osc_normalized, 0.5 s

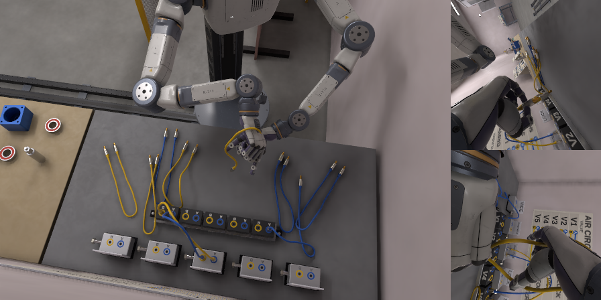R 626 -214 216, 34 -69 -63, 92 40 6, 66, tips 15 -8 124, 15 101 125, 7 43 74, -10 40 66, -21 39 60. L 592 -186 112, 61 -72 -33, 76 65 -1, 1, tips 18 -35 106, 19 -56 109, 6 -45 63, -10 -42 56, -22 -42 51. Base. Camera 962 -377 1184, -36 12 -92, 34 94 -1

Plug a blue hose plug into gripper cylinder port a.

[0.002, -0.017, 0.013, -0.083, -0.031, 0.013, -0.37, 0.000, 0.000, 0.000, 0.000, 0.000, 0.000, 0.000, 0.000, 0.000, 0.000, 0.000, 0.000, 0.000, 0.000, 0.000, 0.000, 0.000, 0.000, 0.000, 0.000, 0.000, 0.99, 0.001, -0.009, -0.006, 0.000, 0.009, -0.005, 0.000, 0.000, 0.000, 0.000, 0.000, 0.000, 0.000, 0.000, 0.000, 0.000, 0.000, 0.000]
